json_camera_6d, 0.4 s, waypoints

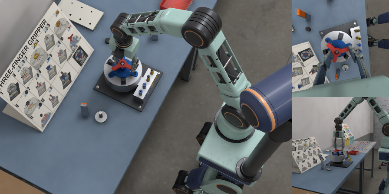R -79 -131 1893, -1 39 92, 89 42 -17, 62. Base. Camera 1849, 1 -39 -92
{"arm": {"position": [-0.079, -0.131, 1.893], "rotation": [0.453, -0.818, 0.353, 0.891, 0.420, -0.171], "gripper": 0.062}, "base": [0.000, 0.000, 0.000]}

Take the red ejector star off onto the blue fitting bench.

{"arm": {"position": [-0.056, -0.159, 1.867], "rotation": [0.460, -0.815, 0.352, 0.888, 0.426, -0.174], "gripper": 0.052}, "base": [0.000, 0.000, 0.000]}
